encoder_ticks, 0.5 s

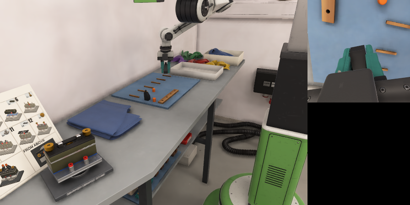R joints 97 95 -124 132 70 -62 -74, 597 -275 975, 0 0 -100, 93 37 0, 27. Torso joints 552. Base. Camera -35 934 1397, 47 -78 -42, -86 -50 -3
3157,3134,638,3553,2841,1346,1211,27,552,0,0,2048

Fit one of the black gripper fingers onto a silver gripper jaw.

3018,3081,672,3658,2790,1241,1530,1,549,0,0,2048
